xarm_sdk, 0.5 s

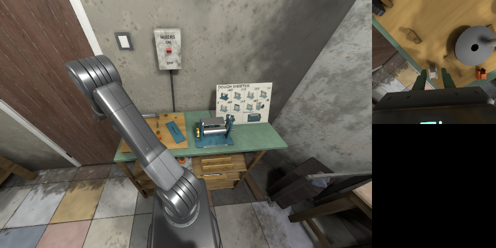R 496 345 47, 0 0 -100, -55 -84 0, 38. Base. Head -5 44. Camera -87 -5 684, 71 -7 -70, -9 -100 0
arm.set_servo_cartesian([496.0, 345.0, 46.8, -179.7, 0.0, -33.2])
arm.set_gripper_position(290)
base.move(0.0, 0.0, 0.0)
head.move(-5.3, 44.4)

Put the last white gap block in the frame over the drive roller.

arm.set_servo_cartesian([496.7, 345.3, 51.8, -179.9, -0.1, -33.0])
arm.set_gripper_position(0)
